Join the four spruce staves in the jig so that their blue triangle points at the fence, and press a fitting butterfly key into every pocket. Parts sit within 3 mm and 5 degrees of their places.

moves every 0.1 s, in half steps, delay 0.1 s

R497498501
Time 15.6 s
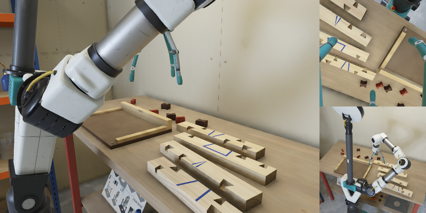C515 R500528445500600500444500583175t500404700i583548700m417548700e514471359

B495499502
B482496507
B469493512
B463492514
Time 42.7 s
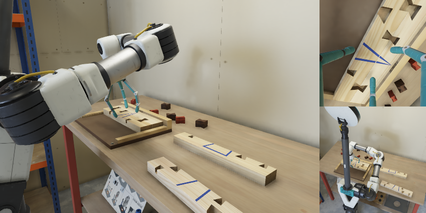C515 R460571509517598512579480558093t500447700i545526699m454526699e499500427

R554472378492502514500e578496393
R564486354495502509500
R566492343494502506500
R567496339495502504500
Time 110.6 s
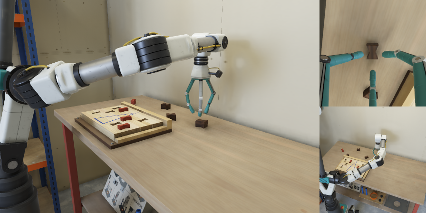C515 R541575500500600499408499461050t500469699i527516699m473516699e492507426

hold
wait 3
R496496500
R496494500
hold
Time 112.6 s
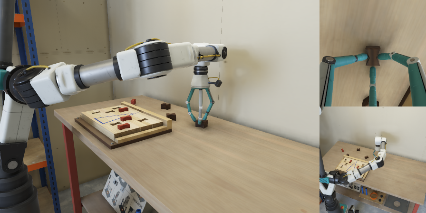C515 R541583500500600500408500461027t500480699i516510699m482510699e492511425

Rt500504500i496498500m503498500
Rt500504500i496498500m503498500
Rt500499500i500499500m503498500
R497484501t500501500i499499499m501500500
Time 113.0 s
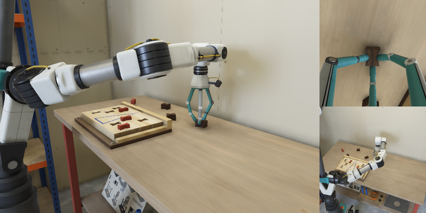C515 R541583500500600500408500461020t500483700i514508700m485508699e492511425

R497462501t500505498i493496497m505497498e497486508
R487432499501494498500t500510497i487493496m510495497e496476500
R470404496501484498500i490494497m509495497e490466494
R434402492500464500500t500507498e486470470
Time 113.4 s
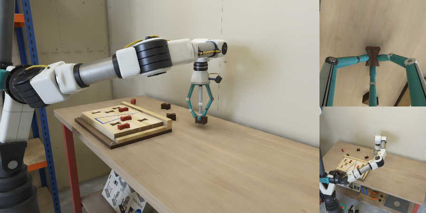C515 R540575500500600500409500458018t500484699i512508699m486508699e492507424

R392422488500440500500i491493496e484478450
R358450483500418500500
R337472479500404500500t500508498i490493496m509495497
R329486479499398502500i489492496m510494496
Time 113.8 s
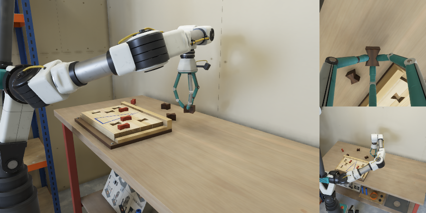C515 R521565498501600500431501427018t500484699i512508699m486508699e489505415

R325494479499396502500t500510497i487492495m512493495
R331498480499402502500i487491495m513493495
R343502481499408502500e490510463
R367508484499422502500m512493496
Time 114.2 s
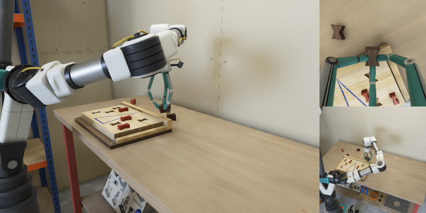C515 R495565494501600500480501402018t500484699i512508699m487508699e487507407

R392514488499436502500
R421522491498456503500
R454528495499474502500t500507498i491494497m508496498
R478524498m508496497
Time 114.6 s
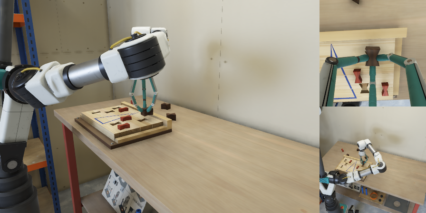C515 R480568492501600500509500400018t500484699i513508699m486508699e487508405

R491516499m508495497
R496506500501498503500
R496500500
hold
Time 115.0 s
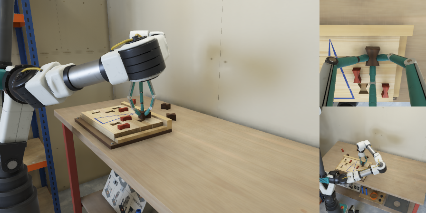C515 R480571492500600500511500401018t500484699i513508700m486508699e487509404

hold
R490498496499498497500
R484498492498498496500
R484500492
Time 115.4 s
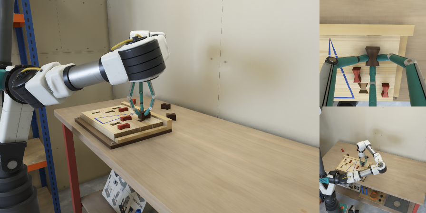C515 R479571492501600500512500401018t500484699i513508700m486508699e487509404

R487502494
R494504499
R496506500
R497510501
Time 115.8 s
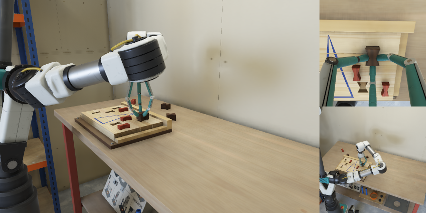C515 R478572491501600499512499401018t500484699i513508700m486508699e487509404

R497512501
hold
hold
hold
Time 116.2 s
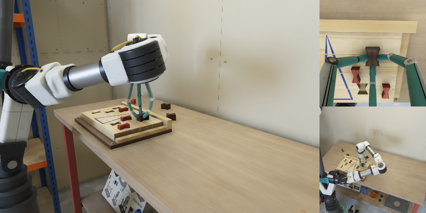C515 R478574491501600499512499401018t500484699i513508700m486508699e487510404

hold
R496506500
R496512500
R496516500
R498514499
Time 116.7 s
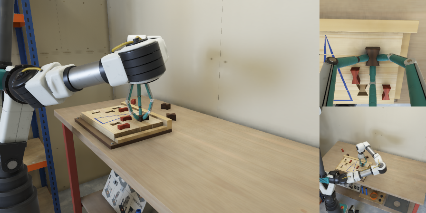C515 R478575491501600499512499401018t500484699i513508700m486508699e487510404

hold
R497504501
Rt500508498i489492496m509494497
Rt500509497i488491495m511493496
Rt500510497i487490494m512492495
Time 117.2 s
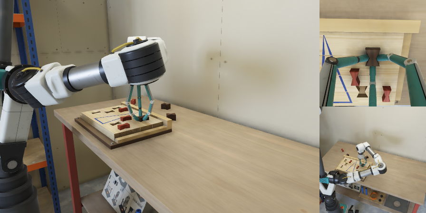C515 R478576491501600499512499401018t500484699i513508699m486508699e487511404

hold
R497500501t500505499i493495498m506496498
R497498501t500499500i500500501m500500501
R497494501i501501500m499501500
R497488501t500498500i501501500m499501500
R497476501t500498500i502501500m498501500
R497462501t500497500i502501500m498501500
R509456512500506500500t500492500i508504500m493504500e497478508
